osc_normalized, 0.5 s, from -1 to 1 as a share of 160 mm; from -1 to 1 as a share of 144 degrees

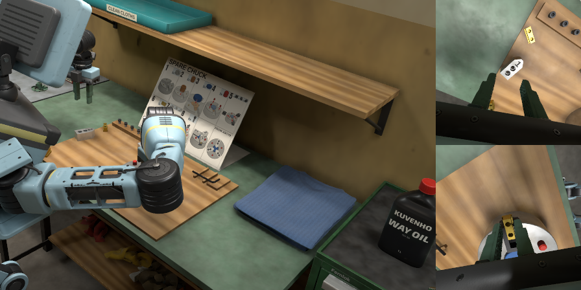R 473 -223 90, 0 -1 -100, -100 3 0, 20. L 463 255 160, 0 0 -100, 47 -88 0, 41. Base. Camera -164 -1168 893, 58 64 -50, 78 -62 11

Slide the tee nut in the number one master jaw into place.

[-0.002, 0.011, 0.002, 0.000, 0.000, 0.000, 0.99, 0.000, 0.000, 0.000, 0.000, 0.000, 0.000, 0.26, 0.000, 0.000, 0.000]
